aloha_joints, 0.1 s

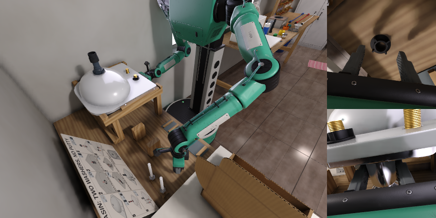R joints -22 -6 -12 108 16 11 -26, 513 -126 175, 99 8 12, 8 -100 -1, 44. L joints 68 47 -101 65 87 -59 -23, 640 440 48, 0 0 -100, -68 -73 0, 58. Torso joints 704. Base. Camera 879 667 751, -43 -56 -70, -76 65 -5
[1.180, 0.826, -1.760, 1.137, 1.517, -1.024, -0.393, 0.52, -0.380, -0.098, -0.205, 1.884, 0.288, 0.184, -0.446, 0.40, 0.704, 0.000, 0.000, 0.000]

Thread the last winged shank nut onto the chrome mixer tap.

[1.149, 0.803, -1.752, 1.091, 1.523, -1.003, -0.400, 0.52, -0.380, -0.105, -0.206, 1.887, 0.283, 0.188, -0.452, 0.23, 0.704, 0.000, 0.000, 0.000]
